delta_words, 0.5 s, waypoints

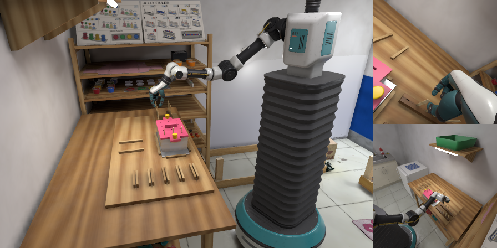R -175 482 1411, 0 100 0, -98 0 -21, 8, tips 15 31 124, 15 63 125, 7 44 74, -10 40 66, -21 39 60. Base. Camera 630, -1 39 92, 100 2 0

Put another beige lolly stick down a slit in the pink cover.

R down 22 close 7t500504500i500492500m500500500r500499499l500500500 B500500500
